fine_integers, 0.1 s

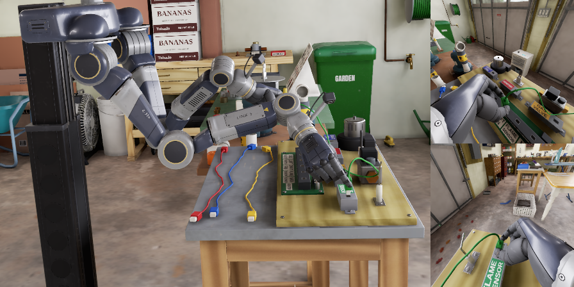R 698 -298 88, 61 -3 -79, -4 -100 1, 6, tips 15 32 124, 16 62 125, 7 45 62, -10 43 56, -22 42 51. L 567 24 174, 56 -27 -78, -46 -89 -3, 6, tips 15 -31 124, 15 -61 125, 7 -45 63, -10 -43 56, -22 -41 51. Base. Camera 549 -1758 556, -11 96 -24, 99 10 -5
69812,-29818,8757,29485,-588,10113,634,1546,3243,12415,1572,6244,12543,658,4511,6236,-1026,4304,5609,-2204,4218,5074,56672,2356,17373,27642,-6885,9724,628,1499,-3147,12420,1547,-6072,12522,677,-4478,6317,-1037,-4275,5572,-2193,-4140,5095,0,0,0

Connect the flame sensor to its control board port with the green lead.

69728,-29795,8659,29528,-1073,10230,0,1651,4344,12095,1730,5136,12212,655,4513,6228,-1061,4251,5593,-2165,4218,5062,56679,2351,17373,27617,-6893,9737,0,1700,-5047,11805,1841,-4305,11838,670,-4425,6377,-1060,-4307,5554,-2134,-4095,5172,-3,-1,0
